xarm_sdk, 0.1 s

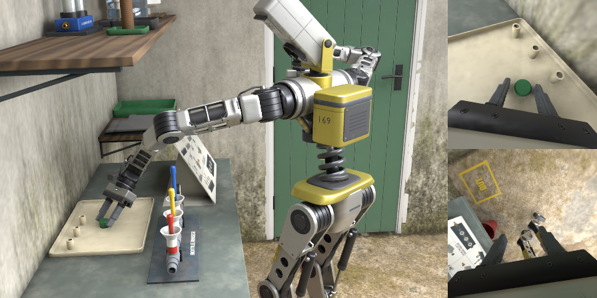R 327 -261 1088, 0 0 -100, -72 -69 0, 66. L 428 602 804, -8 70 -71, 99 11 0, 50. Base. Camera -946 1242 1529, 72 -62 -32, -66 -75 -3
right.set_servo_cartesian([326.7, -260.6, 1087.6, -179.9, 0.2, -46.2])
right.set_gripper_position(509)
left.set_servo_cartesian([428.1, 601.9, 804.5, -179.7, -44.9, 96.2])
left.set_gripper_position(384)
base.move(0.0, 0.0, 0.0)

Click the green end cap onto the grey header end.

left.set_servo_cartesian([427.9, 602.1, 804.5, -179.9, -45.1, 96.3])
